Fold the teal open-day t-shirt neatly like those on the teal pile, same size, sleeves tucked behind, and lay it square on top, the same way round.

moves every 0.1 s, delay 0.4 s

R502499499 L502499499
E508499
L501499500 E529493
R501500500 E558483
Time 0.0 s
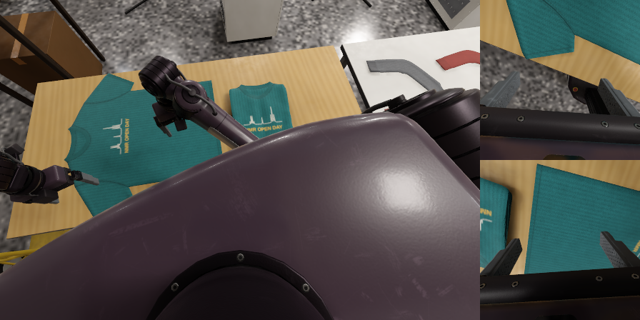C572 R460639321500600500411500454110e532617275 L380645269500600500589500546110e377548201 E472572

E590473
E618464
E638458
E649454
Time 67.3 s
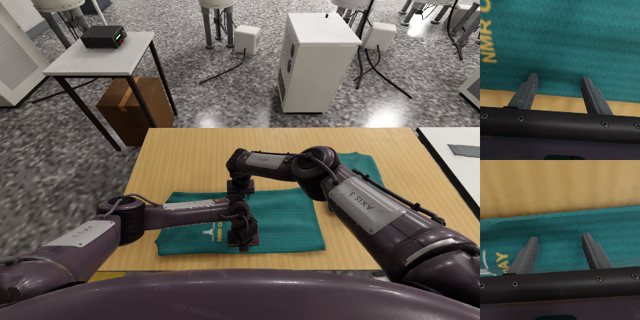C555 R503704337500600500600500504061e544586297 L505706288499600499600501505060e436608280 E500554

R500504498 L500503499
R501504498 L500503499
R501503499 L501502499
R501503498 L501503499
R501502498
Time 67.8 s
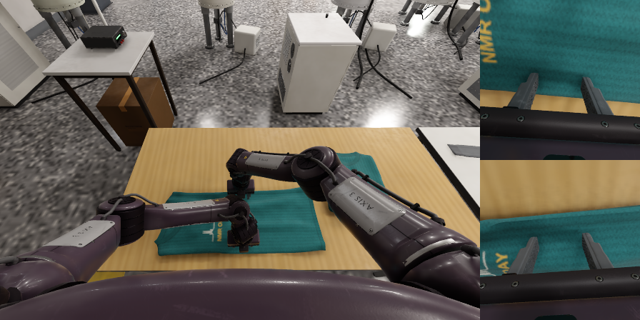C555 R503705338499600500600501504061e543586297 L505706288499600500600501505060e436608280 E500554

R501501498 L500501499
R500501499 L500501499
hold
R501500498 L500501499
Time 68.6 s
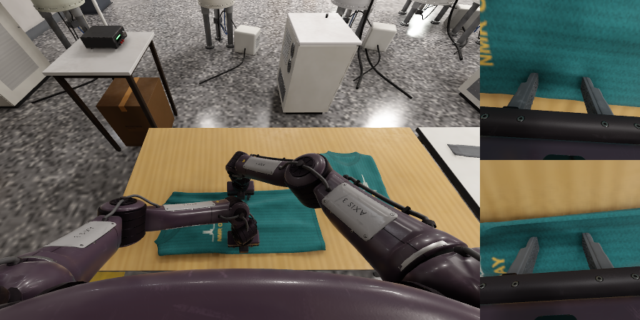C555 R503708338499600500600501504061e540589295 L505708288499600500600501505060e436609279 E500554

L500501499
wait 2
R501501498
L500502499
R501501498500500500490 L500502499500500500492
R501501498500500500490 L500501499
R501501498500500500490
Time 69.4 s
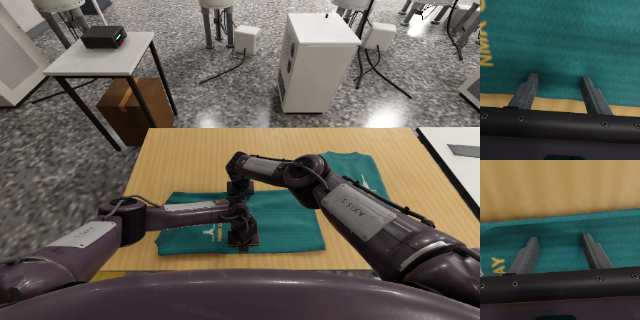C555 R503708338500600500600500504060e540589294 L505708288499600500600501505060e436609279 E500554

hold
hold
R501501498500500500503
R501501498500500500496 L499501499500500500494
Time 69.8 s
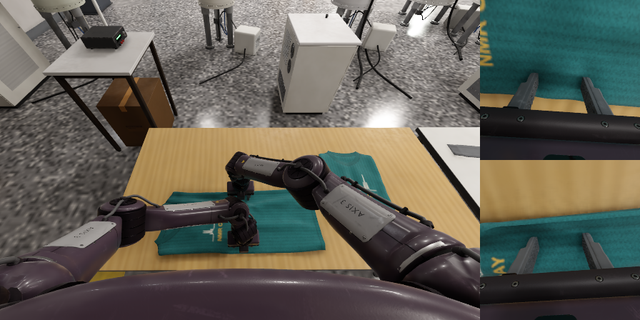C555 R503708338500600500600500504060e539589294 L505708288499600500600501505060e436609280 E500554

hold
hold
L500502499
R502500497
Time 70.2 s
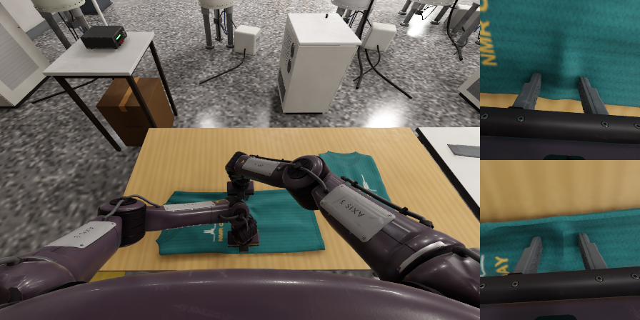C555 R503708338500600500600500504051e539589294 L505708288500600500600501505052e436609279 E500554

hold
R502501498500500500493 L499501499500500500494
hold
hold
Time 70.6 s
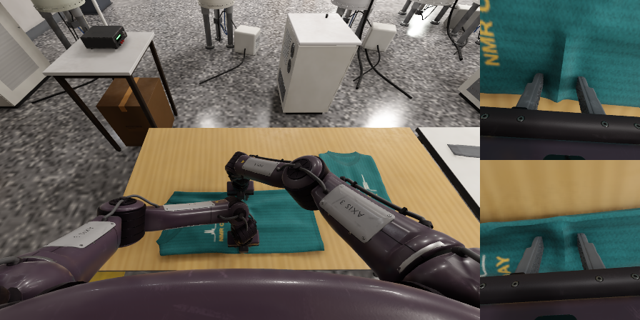C555 R503708338500600500600500504047e539589294 L505708288500600500600500505046e436609279 E500554

R501501498
L500502499
hold
R501501498500500500494 L500501499500500501494
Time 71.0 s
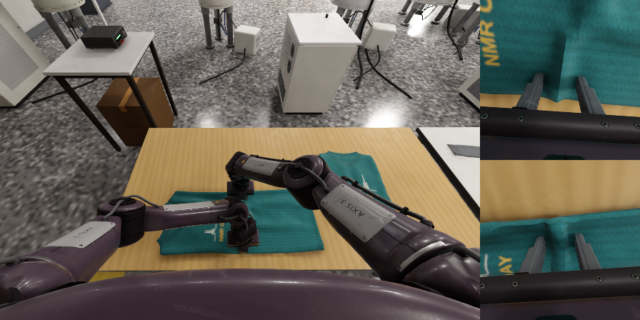C555 R503708338500600500600500504040e540589294 L505708288500600500600500505046e436609279 E500554

hold
hold
hold
hold
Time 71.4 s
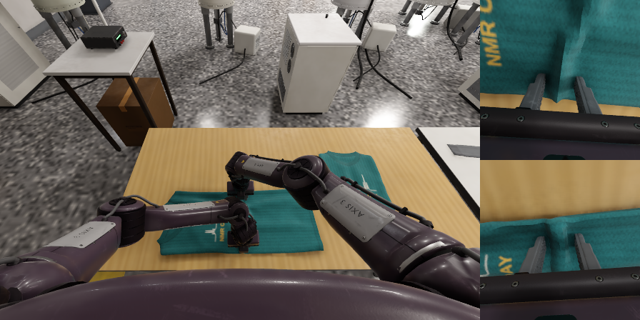C555 R503708338500600500600500504040e539589294 L505708288500600500600500505040e436609279 E500554

hold
R502501497500500500493 L499502500500499500493
hold
L500501499
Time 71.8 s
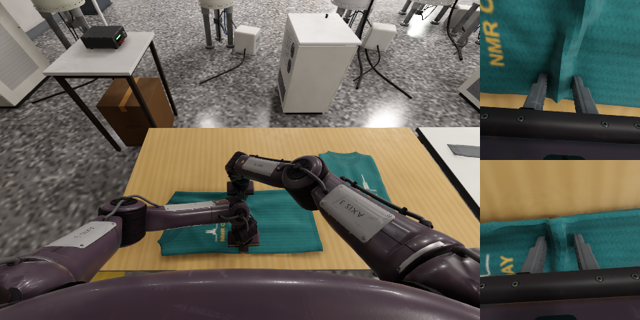C555 R503708338500600500600500504035e539589294 L505708288499600500600501505035e437609279 E500554

L500501499500500500504
hold
hold
R502500498500500500494 L499502499500500500494
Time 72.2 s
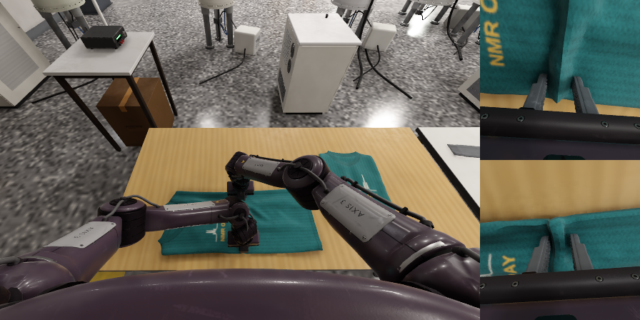C555 R503708338500600500600500505028e539589294 L505708288500600499600501505035e436609279 E500554

hold
R501501498
hold
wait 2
R502501497500500500492 L500502499500500501492
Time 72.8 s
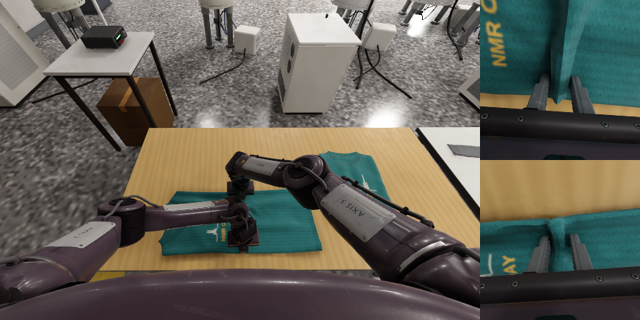C555 R503708338499600500600501505028e540589294 L505708288500600499600500505029e436609279 E500554

hold
hold
R501502498
R501502498500500500492 L500502499500500500493
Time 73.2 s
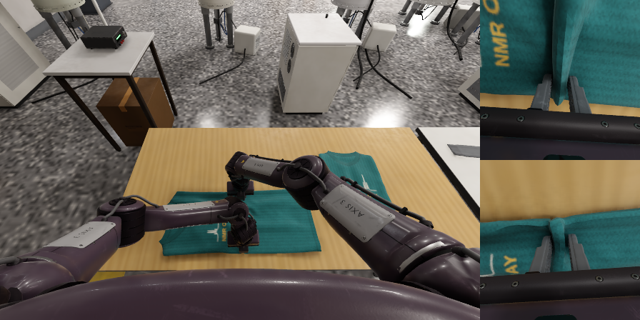C555 R503708338500600500600500505016e539589294 L505708288500600499600500505016e436609279 E500554

R501501497500500500492 L500502499500500500493
R501502497
hold
hold
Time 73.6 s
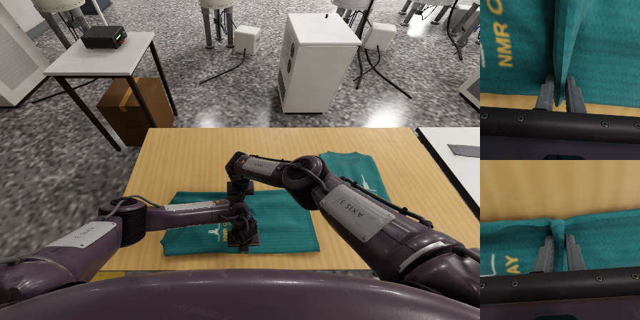C555 R503708338500600500600500505010e539589294 L505708288499600499600501505009e437609280 E500554

hold
R501501497
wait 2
R501502497
hold
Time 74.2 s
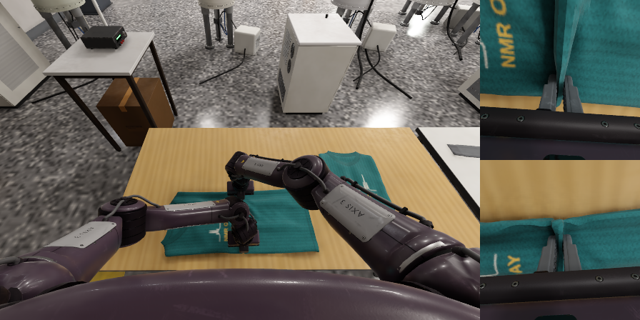C555 R503708338500600500600500505009e539589294 L505708288499600499600501505008e437609280 E500554

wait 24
R501501497
hold
R501502497
hold
hold
hold
hold
L499503499
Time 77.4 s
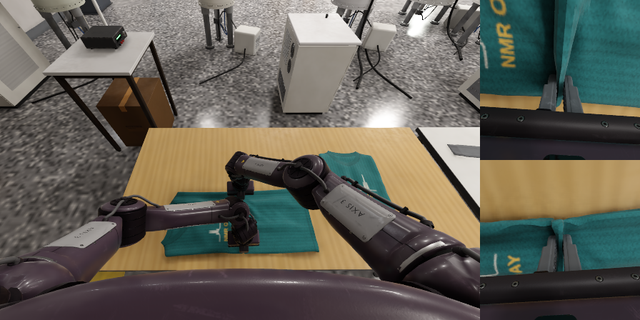C555 R503708338500600500600500505009e539589294 L505708288499600499600501505009e437609279 E500554

hold
L499502499
hold
hold
hold
R501501497
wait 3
R501498498 L499498499501499499500
R500495498 L498494498501499498500
R499492498 L498491499
R499489498 L498489499500500498500
R499486499 L498488499500500498500
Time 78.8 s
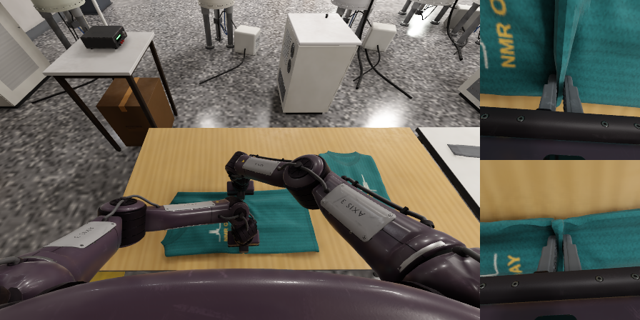C555 R503708338500600500600500505009e540589294 L505708288499600499600501505008e436609279 E500554

R499485499 L498486499500500498500
R498484498 L498485499500500498500
R498483498 L497484499501500498500
R497482499 L497483499501500497500
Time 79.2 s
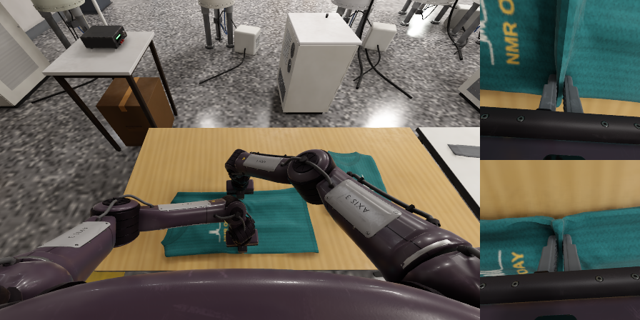C555 R502705338500600500600500505008e542586296 L505705287502600500600498506008e432608279 E500554

R497481499 L497481499500500497500
R497480498 L496480499500500497500e488492504
R497479498 L496480499500500497500
R497478498 L497479499500500496500
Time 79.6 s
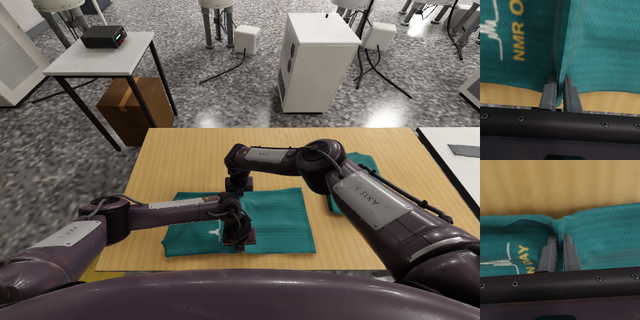C555 R501698338500600500600500505008e546582299 L503698287506600501600494505008e427607279 E500554

R497478499 L496478499500500496500
R495477499 L495477499500500496500
R495476499 L495477499500500495500
R495475499 L496476499500500494500
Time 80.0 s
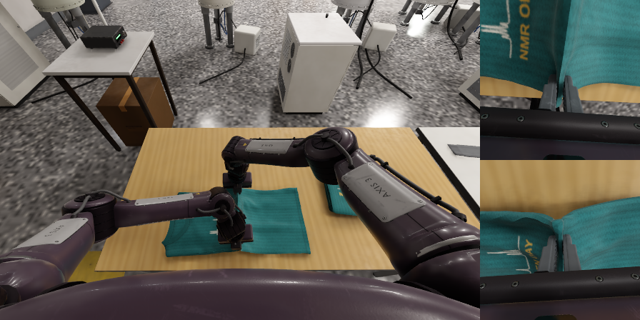C555 R500689338500600500600500505008e549576302 L502689287511599501599489505008e421604279 E500554

R496475498 L495475499501500495500
R495475498 L495475498501500495500
R495474499 L496475498500500494500
R495473499 L495474499500500494500e482486497
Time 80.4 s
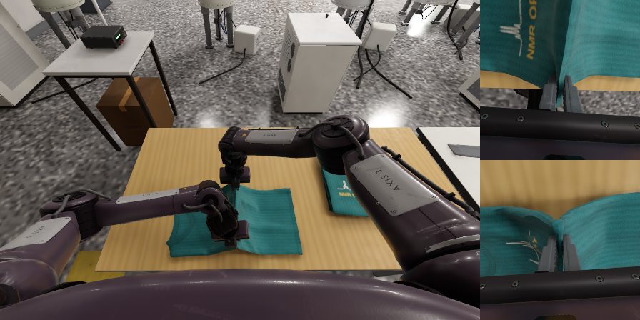C555 R497679338500600500600500505008e551570304 L499679287518598501598482505008e414600278 E500554

R496473498 L495474499500500494500
R496474498 L496474499500500494500
R496474499 L496474499500500494500
R496473499 L496473499500500494500
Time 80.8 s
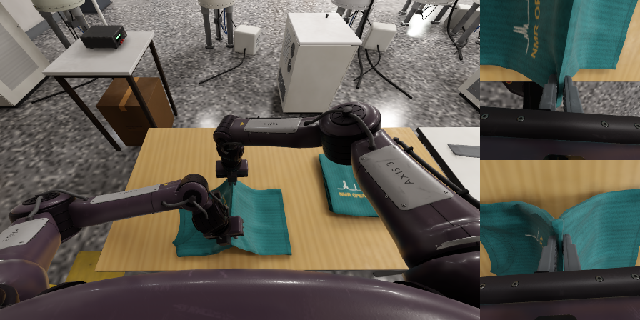C555 R495668338500600500600500505008e553564306 L497668287526597502596474505008e406596276 E500554

R496472499e495482502 L496473499501500494500
R495473499e494480500 L495474500501500494500
R495474500e493479500 L496474500500500494500
R496475499e494480499 L496475500500500495500
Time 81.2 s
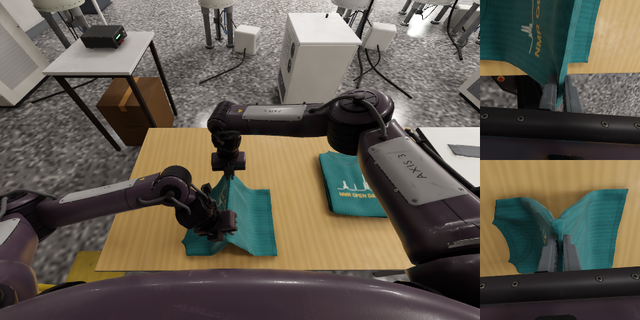C555 R493657337500600500600500505008e554558306 L495657287535594502594465505008e398590273 E500554

R497475500e493480498 L497476500500500495500
R498476500e492480497 L498477500500501496500
R499477500 L499477501500501497500
R500479500 L499478501500500498500
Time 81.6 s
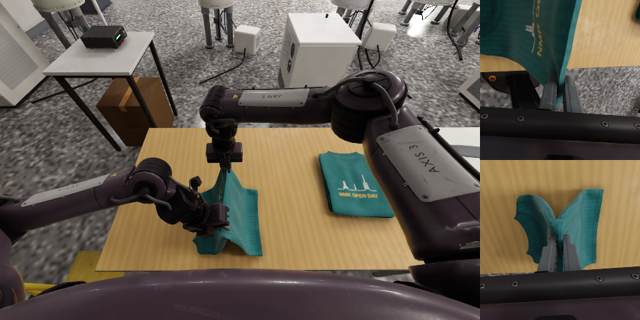C555 R490646338500600500600500505008e552550307 L492646288543590503590457505008e391584269 E500554

R501479501e495485497 L500480501
R502481502e495482496 L500482501
R502483502500501500500 L500483502500501499500
R503484503500502500500 L499484504500503500500
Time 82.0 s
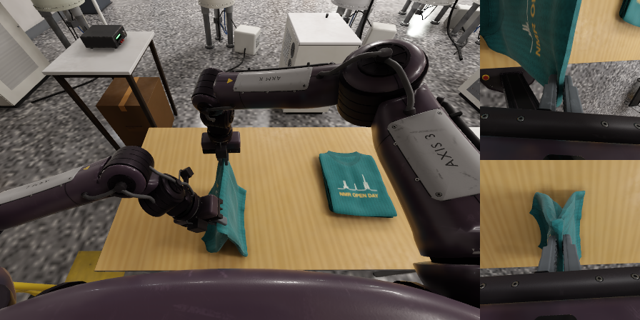C555 R489634339500600500600500505008e551540306 L491635288549587502587451504008e387579267 E500554

R504485505500503500500e496490497 L499485505500504501500
R504486506500504500500e495488496 L499487506500503501500
R505488505500504500500e496491497 L498488506500503501500
R504489504500503500500 L498489504500504501500e501490506
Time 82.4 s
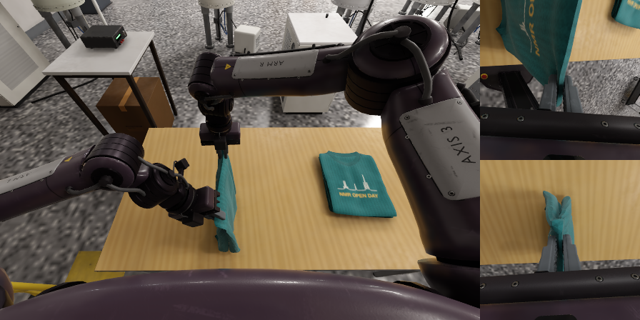C555 R489627340500600500600500504008e551534304 L490627289550587502587450504008e386575268 E500554

R504490504500503500500 L498490504500504501500e500489506
R504491503500503500500 L498492504500503501500e501490506
R503493503501503500500 L499493503500502501500e501492505
R503495501 Le501495503
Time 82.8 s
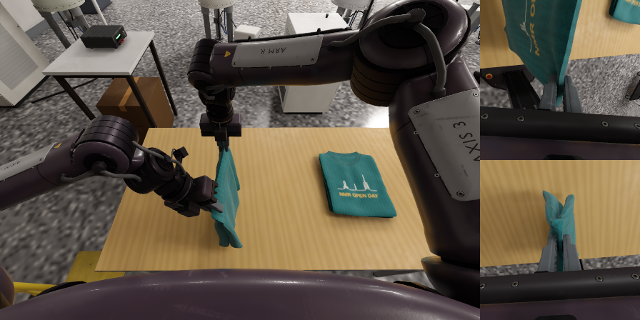C555 R490621343500600500600500499008e550529303 L489621292549587500587451500008e387573271 E500554

R502498499 L501498499
hold
hold
hold
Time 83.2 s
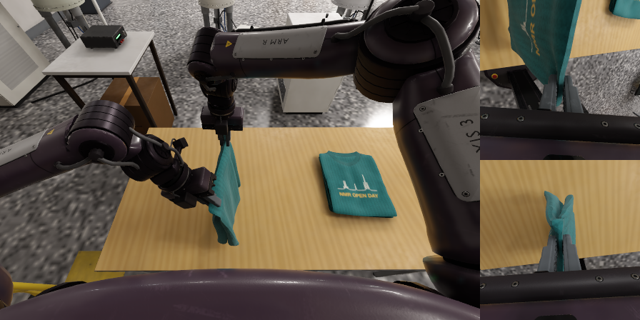C555 R491617345500600500600500494008e550527302 L487617295547588497588453496008e387568273 E500554

hold
L502500499
L503500499
hold
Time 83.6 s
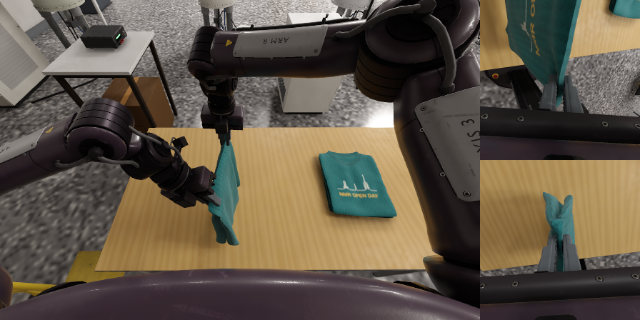C555 R491617345500600500600500494008e550527302 L487617295547588497588453496008e387568274 E500554

hold
L501499499501500500500
hold
hold
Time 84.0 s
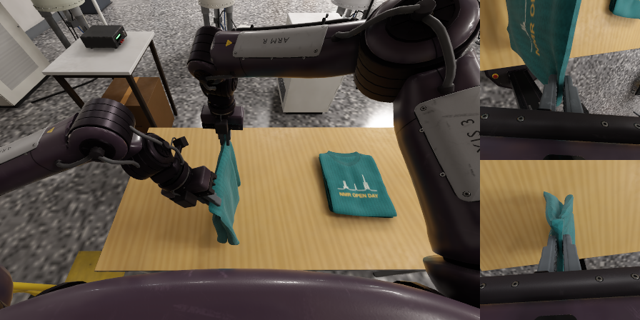C555 R491617345500600500600500494008e550527302 L488617295547588497588453496008e387568274 E500554

hold
hold
hold
hold
L501499499500501500500
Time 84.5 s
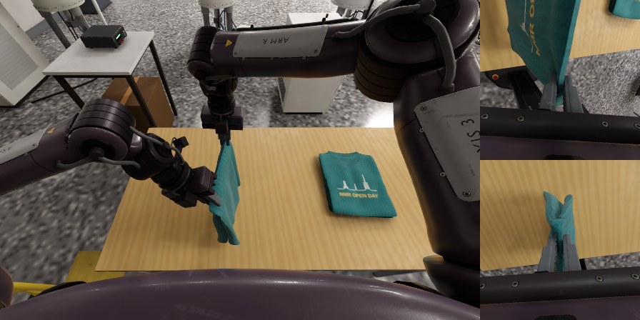C555 R491617345500600500600500494008e550527302 L488617295547588498588453495008e387568274 E500554

R503498500500502500500 L500497500500502501500
R504497501500503501500 L498496502500503502500e502493505
R505496502500504502500 L498496503500504502500e501490505
R506496503500505502500 L498496504501505503500e504490508
R507495504500505501500 L497496504501505503500e505492508
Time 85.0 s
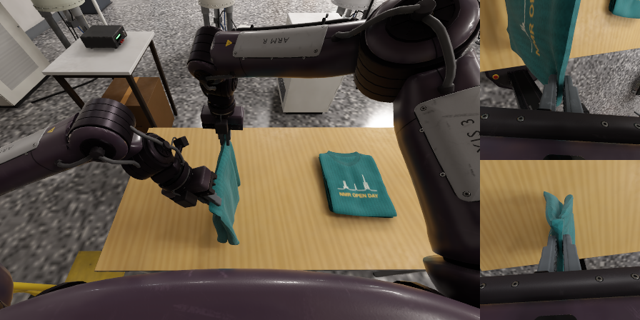C555 R491617345500600500600500494008e550527302 L488617295547588497588453495008e387568274 E500554

R507495504500506501500 L496495505500505503500e505491508
R506495504500506502500 L495495506500506503500e506490509
R507495504501507502500 L496495507501507504500e506487510
R508495504501507502500 L496495507502508504500e507488510
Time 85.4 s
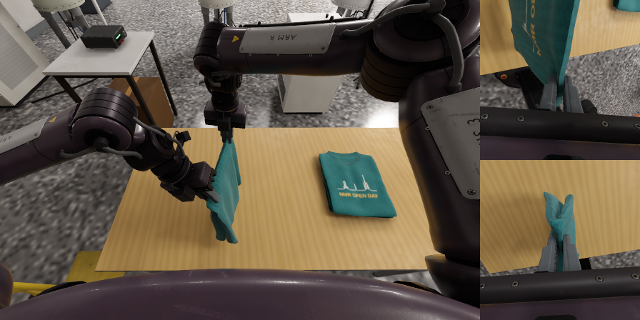C555 R493616347498600500599502487008e553527303 L486616297543590495589456488008e388564276 E500554

R509494504500507502500 L495494508502508504500e507487510
R509494505500508503500 L495494509501508505500e509485511
R509495505501509503500 L494495510501508505500e508482511
R509495506501509502500 L495495511502509505500e509480510
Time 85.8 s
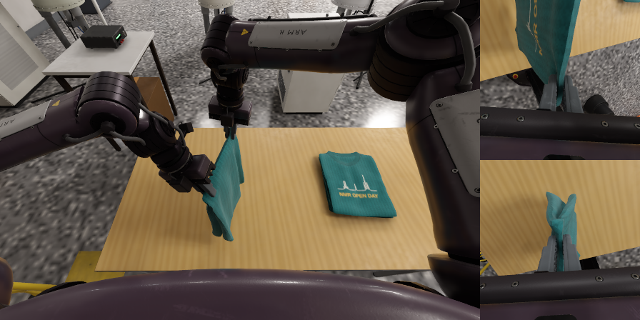C555 R495614349496600501597504477008e556527303 L484614300538592492590461480008e390559280 E500554

R510495506501509502500 L495495512503509505500e510480509
R510494506502510503500 L495495513503509505500e511479509
R510496505502510503500 L494496514503510506500e514479510
R511496506501510503500 L495496515503511506500e515479510
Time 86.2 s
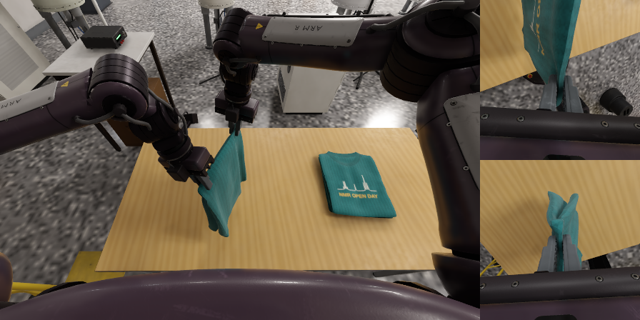C555 R499612352492600503593508465008e560527303 L481612305530595489589468468008e393553284 E500554

R512496506501511503500 L496496516503511506500e515478509
R513496506502511503500 L496496517504511506500e516477508
R513496506503511503500 L496495517504511506500e516478507
R513496506503511503500 L497496517504511505500e518478506
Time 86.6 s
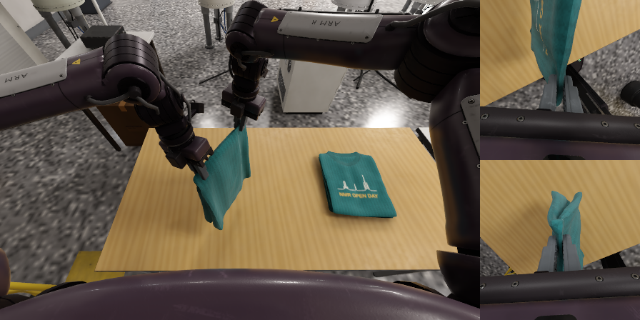C555 R502610356489599506587513452008e565528303 L478610312520597489585477453008e397544287 E500554

R512496506502512503500 L497496519505511505500e519478505
R512496506502512503500 L497496520506511506500e520479505
R512497506503512503500 L498497521506512506500e521479504
R512497507503511502500 L498497522506512505500e521480503
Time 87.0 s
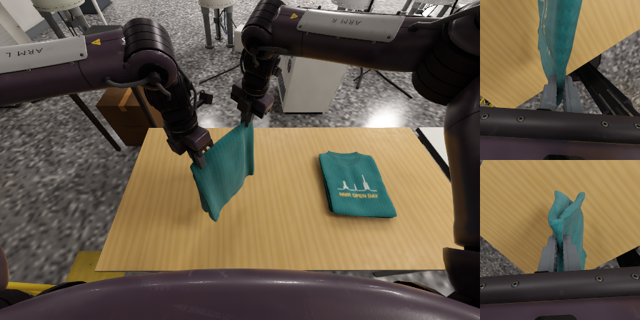C555 R507609359486598511577518439008e572529302 L475609320511599491578486438008e403534290 E500554

R512497507503511502500 L498497523506511504500e520482502
R510497508503511503500 L498497524506511504500e520484502
R509498508504511502500 L498497524506511504500e519489503
R509498509504511502500 L499497525507511504500
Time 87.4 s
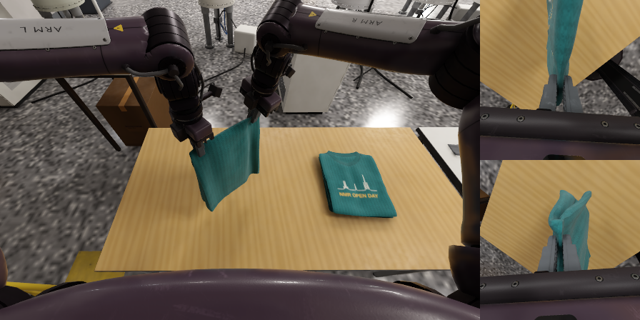C555 R512608363484597518564524427008e578530301 L474608330501600498566498425008e411524291 E500554

R508498509503511502500 L499498526507511504500
R508498510504511502500 L499498527507511503500
R508498511504511502500 L500498527507510503500
R508497511504510502500 L500498528507510503500
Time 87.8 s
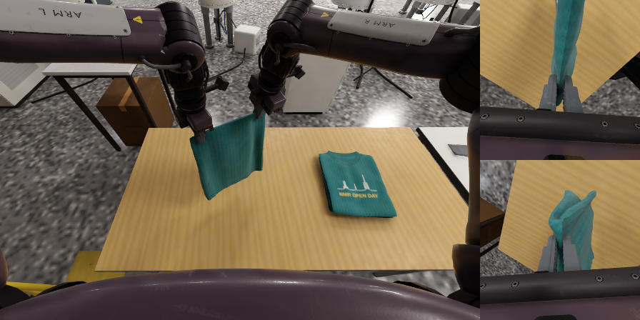C555 R517607367485596525550530418008e582531300 L473607341496600507552508415008e418517292 E500554

R507497511504510501500 L500498528507510502500
R506498511504510501500 L501498527507509502500
R505499512504509501500 L500498527507509502500
R504499513504508501500 L500498527507508502500
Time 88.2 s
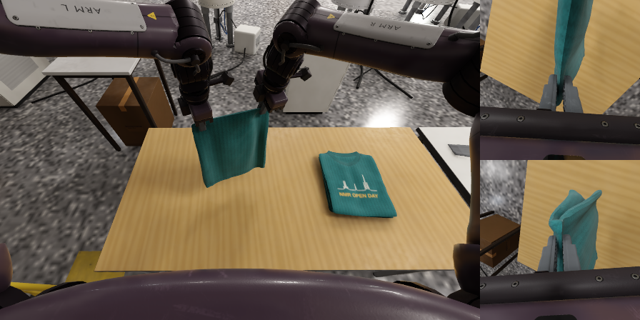C555 R520606372487594533535535413008e584532299 L473606354492598518537520409008e424516293 E500554

R504498514504507501500 L501498526506507501500
R504498514504506501500 L501499525506506501500
R504499514504506500500 L501499524506506501500
R502499514503505500500 L501499523506505501500
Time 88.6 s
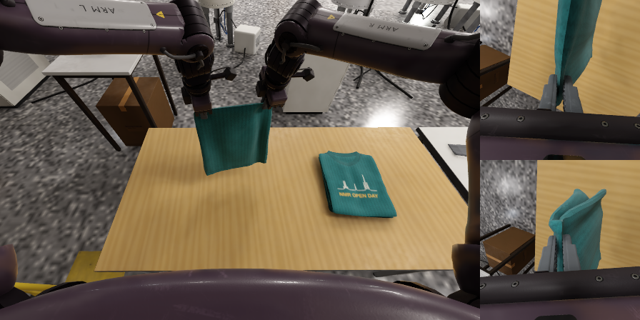C555 R523606378490591540521541411008e584533300 L473606367493596529523529407008e427517295 E500554

R501498515503504501500 L501498522506505501500
R502499515504504501500 L501499522506505500500
R502499515504504500500 L501499522506504500500
R502499515503504500500 L500498521506503501500
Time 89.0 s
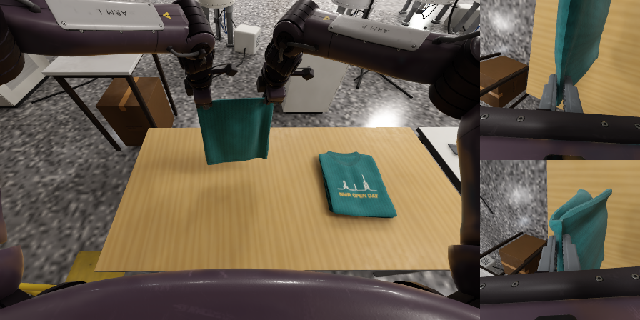C555 R525606385494589545513546412008e581534301 L473606378494593537514537408008e430519297 E500554

R501498514503503500500 L500498519505503500500
R501498514503503500500 L501499518504503500500
R502499513503503500500e484502504 L501499518504502500500
R501499512503502500500 L501499517505502500500
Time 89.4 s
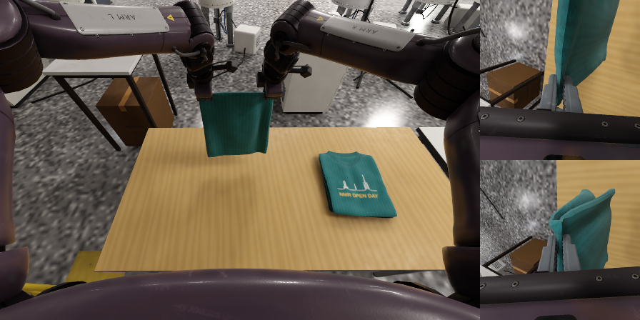C555 R525606393496587550507550414008e578535302 L474606389496589545508545411008e433522299 E500554

R501498513503502500500 L500498515504502500500
R501499511 L500498514504501500500
R501499510502501500500 L500499513504501500500
R500499509502501500500 L500499512503501500500
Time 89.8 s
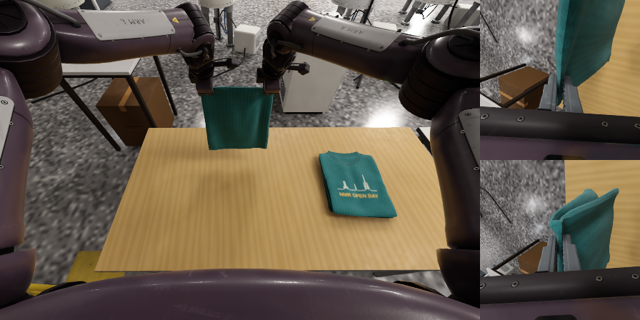C555 R526606400498585553504553415008e573536303 L475606398498586550504550414008e437525300 E500554

R501498509502501500500 L500499510503501500500
R500498508502501501500 L500499508503501500500
R500499506502501501500 L500498507e509514504
L500498503e508513504
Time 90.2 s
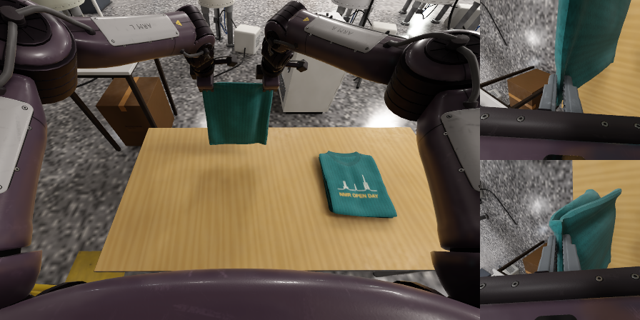C555 R526606406499583556502556417008e568538304 L475606405499584555502555416008e439528302 E500554

R501499498
L499498498501500500500
L499499497
hold
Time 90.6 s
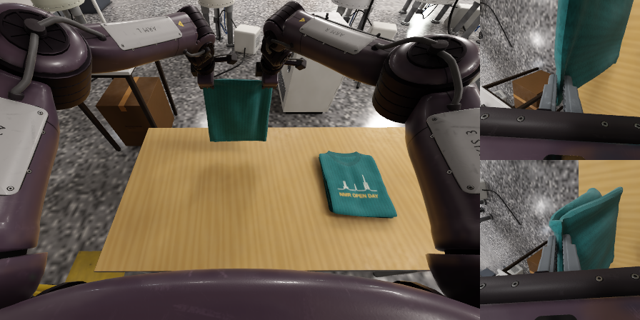C555 R526606410499582557501557418008e565539305 L475606409499582557502557418008e441531303 E500554

hold
R501499498
L499499497
L498499497
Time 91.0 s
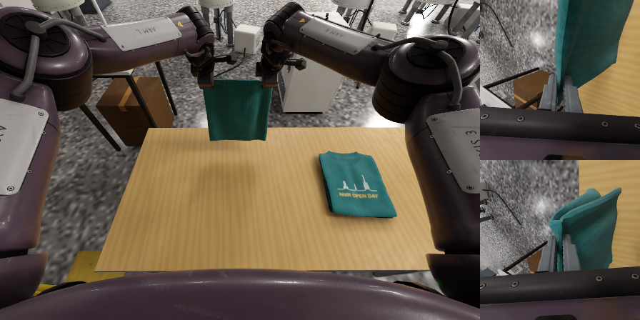C555 R526606410499582557501557418008e565539305 L475606410499582557502557418008e441532303 E500554

hold
hold
hold
hold
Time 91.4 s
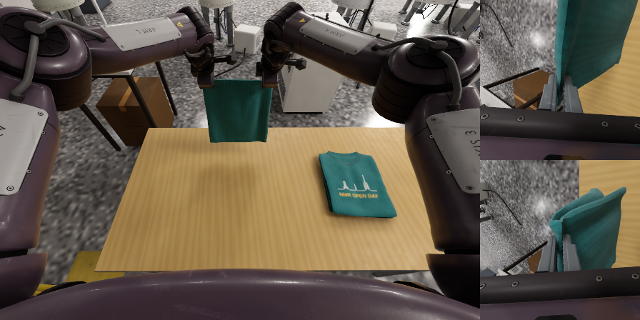C555 R526606410499582557501557418008e565539305 L474606409499582557502557418008e441532303 E500554

hold
hold
E498500
E482499
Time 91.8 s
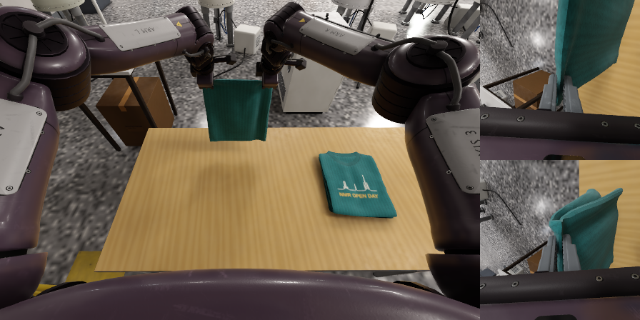C555 R526606410499582557501557418008e565539305 L474606409499582557502557418008e441532303 E500554

E452496
E420494
E398492
E395492
